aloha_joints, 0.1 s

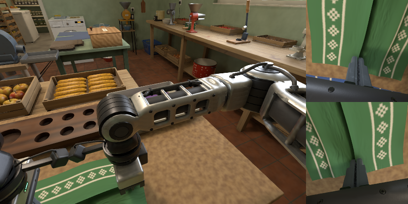R joints 88 16 -92 115 87 -89 -1, 316 1 796, 0 0 -100, 98 17 0, 2. L joints 82 60 -86 140 85 -91 0, 284 189 798, 0 0 -100, -98 -17 0, 2. Torso joints 272. Base. Head -12 35. Camera 126 -18 1163, 80 -17 -57, -21 -98 0
[1.424, 1.040, -1.503, 2.444, 1.480, -1.593, 0.004, 0.02, 1.527, 0.287, -1.603, 2.012, 1.512, -1.548, -0.018, 0.02, 0.272, 0.000, 0.000, 0.000, -0.209, 0.610]

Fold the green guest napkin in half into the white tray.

[1.454, 1.039, -1.473, 2.446, 1.533, -1.618, 0.004, 0.03, 1.548, 0.287, -1.578, 2.013, 1.543, -1.567, -0.019, 0.03, 0.273, 0.000, 0.000, 0.000, -0.206, 0.610]
